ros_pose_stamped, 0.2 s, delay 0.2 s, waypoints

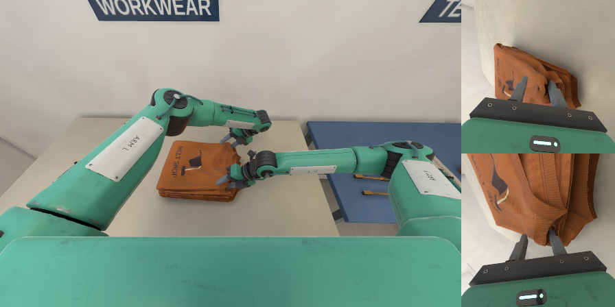R 410 26 95, -1 70 -71, 0 -71 -70, 45. L 625 19 97, 0 71 -71, 0 -71 -71, 45. Base. Head 0 53. Camera 131 -2 675, 60 0 -80, 0 -100 0
right_pose: {position: {x: 0.4102, y: 0.0258, z: 0.0948}, orientation: {x: -0.925, y: -0.004, z: 0.006, w: 0.380}}
right_gripper: {position: 0.0454}
left_pose: {position: {x: 0.6250, y: 0.0186, z: 0.0973}, orientation: {x: -0.924, y: -0.002, z: 0.001, w: 0.383}}
left_gripper: {position: 0.0452}
base: {forward: 0.0000, left: 0.0000, turn_left: 0.000}
head: {pan: 0.000, tilt: 0.919}

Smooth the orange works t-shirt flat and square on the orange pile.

right_pose: {position: {x: 0.4102, y: 0.0198, z: 0.0888}, orientation: {x: -0.925, y: -0.004, z: 0.006, w: 0.380}}
right_gripper: {position: 0.0231}
left_pose: {position: {x: 0.6250, y: 0.0126, z: 0.0913}, orientation: {x: -0.927, y: -0.001, z: 0.002, w: 0.376}}
left_gripper: {position: 0.0245}
base: {forward: 0.0000, left: 0.0007, turn_left: 0.000}
head: {pan: 0.000, tilt: 0.918}
